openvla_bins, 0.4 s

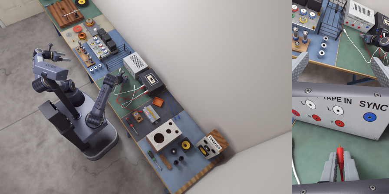R -207 -205 2033, 35 -24 91, 85 49 -20, 11. L -685 -344 1696, 69 -3 73, 63 52 -58, 110. Base. Camera 1779, 4 -45 -89

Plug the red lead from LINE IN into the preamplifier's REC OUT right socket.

110 94 141 128 152 175 1 127 128 128 128 128 128 255 128 128 128
